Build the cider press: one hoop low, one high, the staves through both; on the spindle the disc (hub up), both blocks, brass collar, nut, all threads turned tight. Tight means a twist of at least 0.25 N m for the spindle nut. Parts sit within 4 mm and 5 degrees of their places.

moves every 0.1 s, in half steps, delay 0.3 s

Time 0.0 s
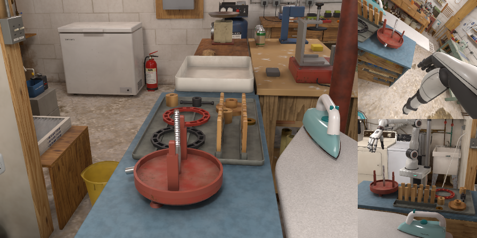C522 R385570420500600500593500462136t521485675i530648677m506649678r482650673l460647646e292510511

hold
R500494500
R500480500e500482500
R500464500e500464500
R498454499e500456500
R498454499e500458500
R500462500e500460500
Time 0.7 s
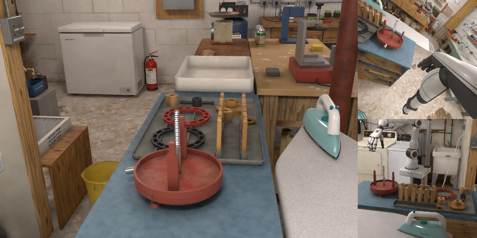C522 R385566420500600500593500462136t521485675i530648677m506649678r482650673l460647646e292506511

R499476502e500468500
hold
hold
R500498500
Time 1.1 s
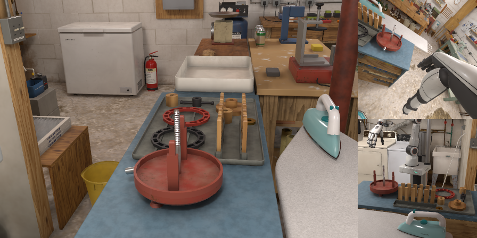C522 R385558420500600500593500462136t521485675i530648677m506649678r482650673l460647646e292499511

hold
hold
B502501500
B508506500
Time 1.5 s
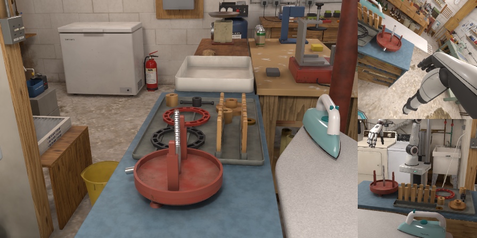C522 R385557420500600500593500462136t521485675i530648677m506649678r482650673l460647646e292497511

R500500500 B517514500
B526521500
B534527501
B541532501
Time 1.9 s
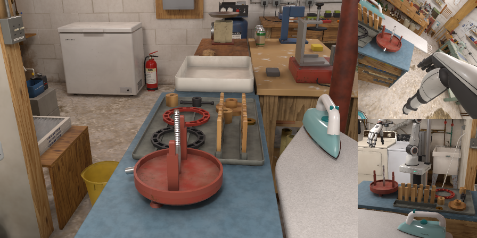C522 R389557421500600500593500462136t521484675i530648677m506649678r482650673l460647646e296497513

B546537501
B549539501
B551541501
B551540500
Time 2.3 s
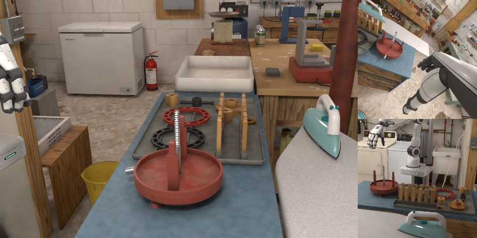C522 R407557427500600500593500463136t521484675i530648677m506649678r482650673l460647646e311497517

B547537500
B544534501
B538530501
B529523500
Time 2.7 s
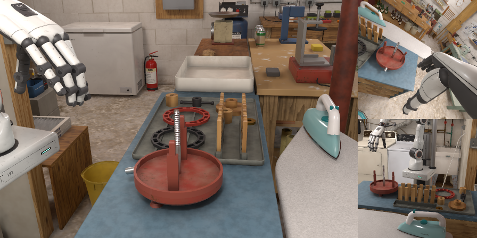C522 R437557436499600500593501463136t521484675i530648677m506649678r482650673l460647646e344497527

B520516500
B512509501
hold
hold
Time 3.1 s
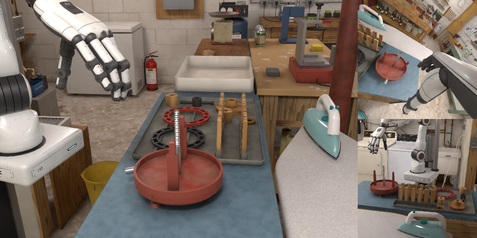C522 R453557441499600500593501463136t521484675i530648677m506649678r482650673l460647646e358497531

hold
hold
hold
hold
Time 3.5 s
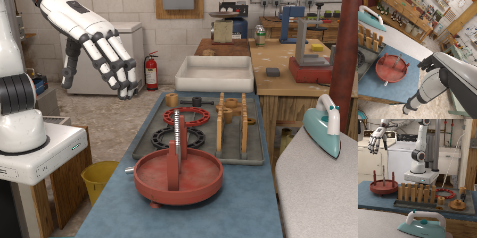C522 R455557441500600500593501463136t521484675i530648677m506649678r482650673l460647646e361497532

Ri501500500r500491501l500499501
Ri502500500m502500500r500454496l502475509
Ri503500500m503500500r502415462l507431500
Rr503427433l510414462
Rr503464432l506444435
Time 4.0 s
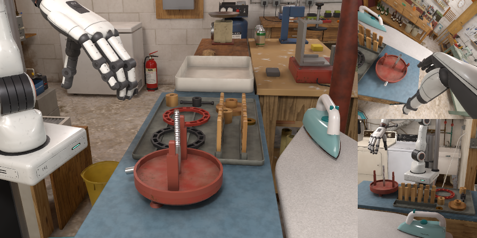C522 R455557441500600500593501463136t521485675i531648677m506649678r482631674l461639650e361497532

Rl502483445
Rr501499488l501500479
Rr500500497l501500497
R504504506500504500500t500505501i501492501m500495500r500500498l501501496
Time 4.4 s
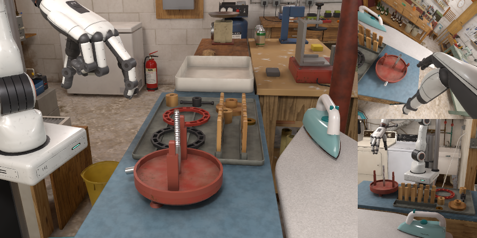C522 R455557442500600500593500463136t521484675i533648677m509649678r486557598l469555592e361497532

R510514518500512500500t500510501i501487501m500489500
R516524532500520500500t500512501i500487500m500488500
R520530538500526500500t500513500i500489500m500488500
R523532541498528499500t500512500i500488500m500488500
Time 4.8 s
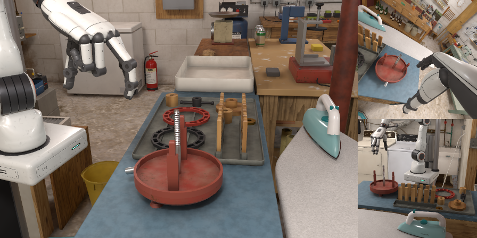C522 R456559443499600501591501459130t521490676i534639678m509643678r486557594l470556585e360497533

R523534541498528499500t500512500i500488500m500488500
R525534542501530498500t500513500i500488500m500488500
R524534539501530498500t500512500i500488500m500488500
R524536539500528500500t500511500i500488500m500488500
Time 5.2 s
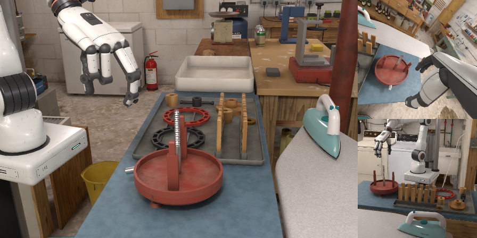C522 R461566452499600500581501441097t522506677i534623678m508627678r486557594l470556585e353499535

R524534539500528500500t500510500i500488500m500488500
R523534541500528500500t500510500i500488500m501488500
R525536542501528498500t500509500i500488500m501488500
R526538540501528498500t500509500i500495500m500488500
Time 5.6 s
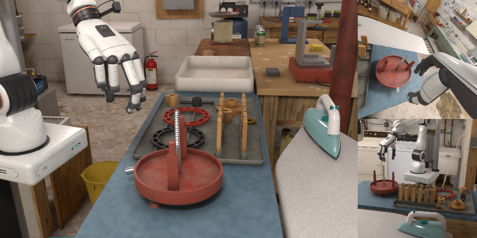C522 R466574461500600500566500425067t522521677i534607678m508611678r486557594l470556585e350499532

R526538540500530500500t500510500i500495500m500495500
R523536541502530501500t500509500m500495500
R523534541502528501500t500505499i500494499m500496499r500500499l500500499
R525536542502528501500t499500500i500499500m500498500r499500500l500499500
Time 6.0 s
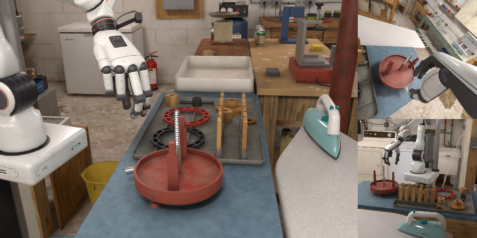C522 R470581469500600500550500413045t522531677i534597678m509597678r486557594l470556585e351498527

R524536539500528500500t500502500i500499500m500499500
R524536539503528499500t501510498i499496499m500496499r500501497l500500498
R523536541503528499500t500501500i500501500m500499500r500501500l501500500
R523536541502528501500m500501500r500500501l500500501
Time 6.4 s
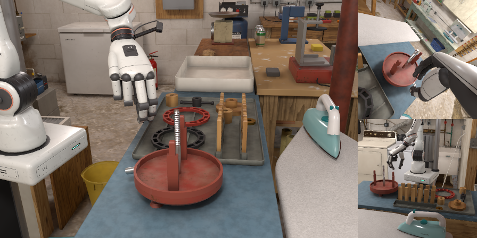C522 R476590479500600499527499404035t521538676i534593678m509594678r486557593l470555585e363496521

R523538541502528501500
R524536539502528501500
R524536539502528501500
R524534539502528501500l501500500
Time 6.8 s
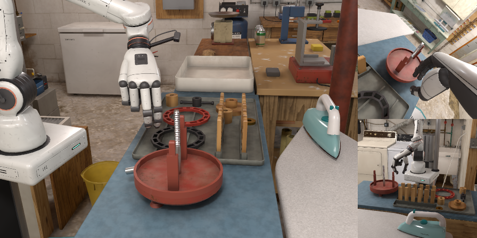C522 R481598488501600499505499400033t521539676i534594678m509594678r486557593l469555585e377496521

R522534539503528499500
R522536539503526499500
R522536539502526501500
R520538538502526501500
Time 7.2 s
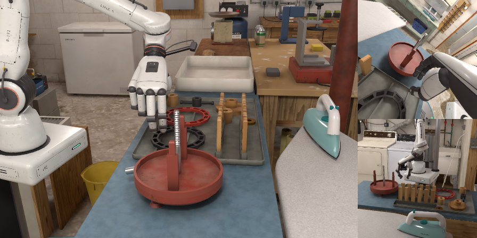C522 R486606497501600499482499402034t521539676i534594678m509594678r486557594l470555585e393499523

R515542529503520499500
R509540515503512499500
R503532503
R498520499
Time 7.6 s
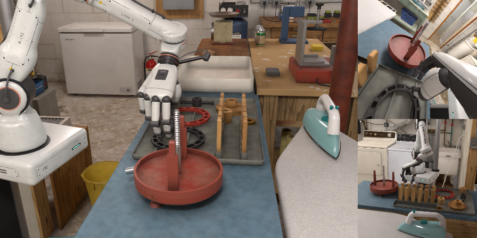C522 R491615506500600499464499407034t521539676i534594678m509594678r486557594l470555585e406504526

R496508498
R496500498
hold
hold
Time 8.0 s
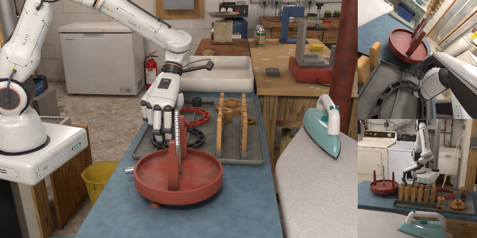C522 R491620506500600500462500407034t521539676i534594678m509594678r486557594l470555585e409505526

hold
hold
hold
R496496498
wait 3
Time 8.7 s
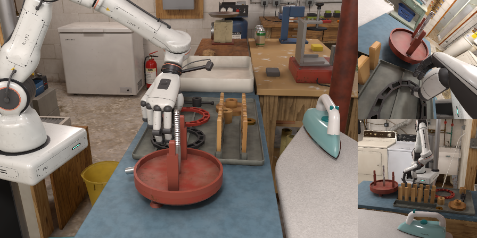C522 R491620506500600500463500407034t521539676i534594678m509594678r486557594l470555585e409505526

R492516498498500499500
R487534500
R488536501
R494526499
R496518498
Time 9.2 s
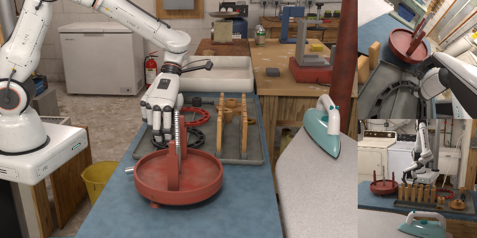C522 R490622506501600499462500407034t521539676i534594678m509594678r486557594l470555585e409506527

R496514498
R498506499
hold
R498500499
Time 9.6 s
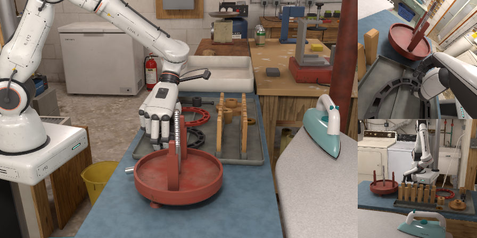C522 R490627506501600499462499407034t521539676i534594678m509594678r486557594l470555585e411506527

Rt500505500i500495500m500496500
hold
Ri500495500m500496500
Rt501500500i500495500m500496500
Rt500499500i500495500m500496500
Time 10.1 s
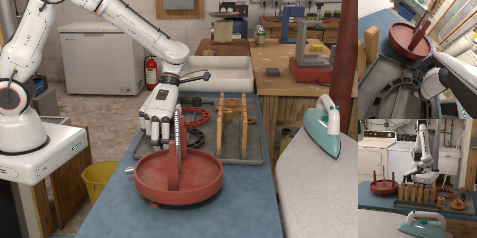C522 R490628507501600499463500407029t521540677i534590678m509591678r486557594l470555585e411507527

Ri500495500m500496500
Ri500495500m500496500
Ri500495500m500496500
Ri500500499m500495500
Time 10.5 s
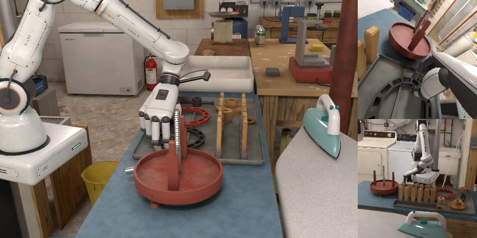C522 R490628507501600500463500407024t521540677i534584678m509586678r486557594l470555585e411507527

Rt500503499i500498499m499500500
Rt501515497i499493498m499496498r500500498l500501498
Rt502527492i497487496m499491495r500500496l501500496
Rt503534489i496483494m500486493r500500496l501501496
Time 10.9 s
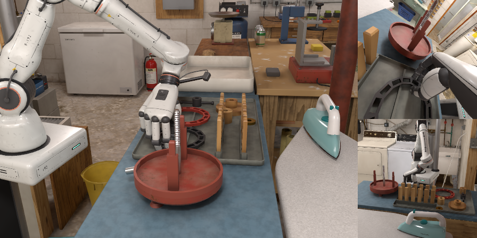C522 R490628506501600499462500407022t521539677i534583678m509582678r486557594l470555585e411507527

Rr500500496l501501496
R496490498i497483493m499486493r500500496l501501496
R496474498r500501496
R498452499r500501496l500501497
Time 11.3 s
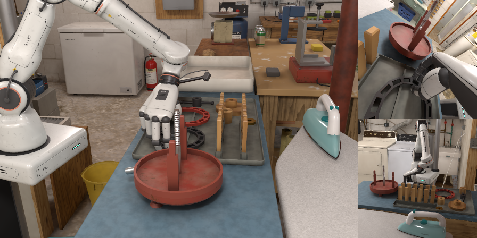C522 R490628506501600499463500407018t521542676i533582678m509582677r486557589l470556581e411507527

R498434499t504533489i497484494r500501496l500501497
R497414497500496500500
R500398491500494500500r500501497l500501497
R504392482502488501500
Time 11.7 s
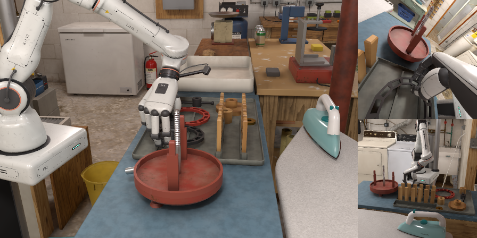C522 R489620506501600499463499407018t520541677i533580678m509582677r486558584l470558576e407505526

R511396472502480501500r499502498l500501498
R513406462502474501500
R516422455500468500500
R519440449501464498500r500502499
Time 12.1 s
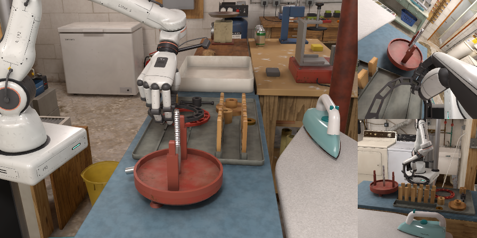C522 R491600504500600499470499405018t520541677i533581678m509582677r486558581l469559573e400501525

R519456449501464498500
R518464447501464498500
R519468449501464498500
R519468449501462498500
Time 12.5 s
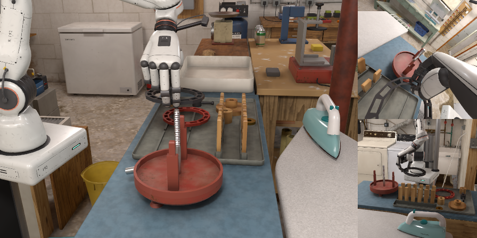C522 R495585494500600500495500400018t520541677i533581678m509582677r486561580l469559572e391499522

R519466449501462498500
R519468449501464498500
R519468449502464496500
R519468449502462496500t504534488m499488495
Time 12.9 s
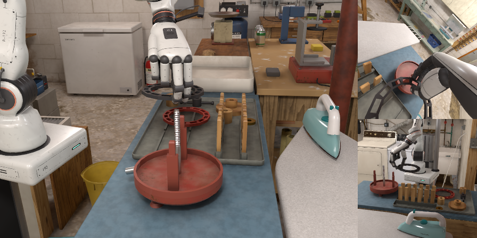C522 R500577482498600501526502404018t520541677i533581678m509582677r486561580l469559572e385497520

R519466449500462496500
R519468449499464497500
R519468449501464498500
R521468448503462499500
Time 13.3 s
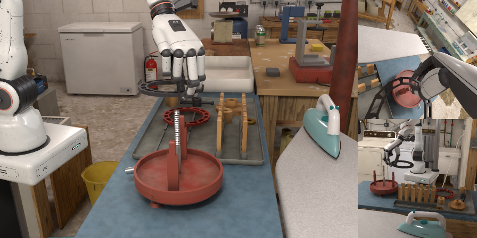C522 R505571471498600502553502415018t520542677i533581678m508582677r486561580l469559572e384497518

R521466448502462496500
R519468449502464496500
R518470451501464498500
R520482452501464498500
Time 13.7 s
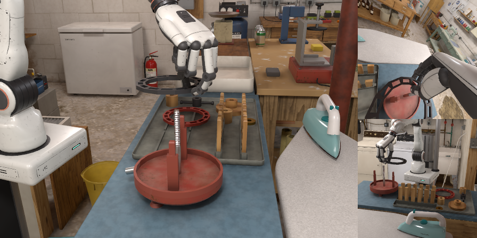C522 R510564460497600501575503434018t520542677i533581678m508582677r486561580l469559572e387498514

R517502457503468499500
R513528466503476499500
R507556479503486499500
R502570490501494498500
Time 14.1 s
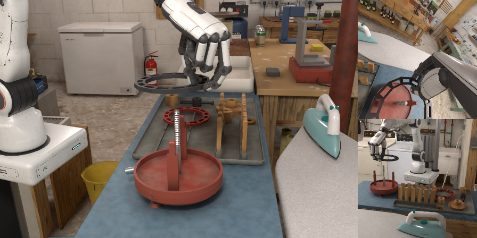C522 R515561450496600501590504456018t520542677i533581678m508582677r486561580l469559572e394500508

R500572496501498498500
R498562499
R499544502
R498520504
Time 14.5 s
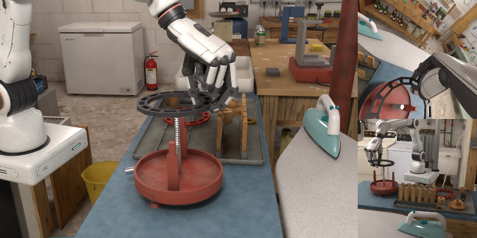C522 R516575446497600502593504463018t520542677i533581678m508582677r486561580l469559572e396502505

R497504503
hold
hold
hold
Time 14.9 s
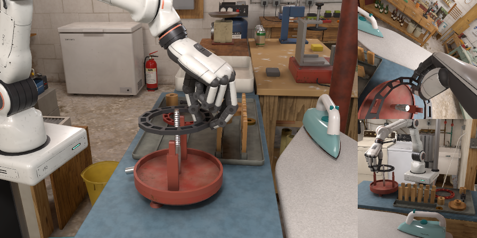C522 R516581446497600502593503463018t520542677i533581678m508582677r486561580l469559572e397502505

hold
hold
hold
R499498502
R498498504
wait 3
R500506500506504505500
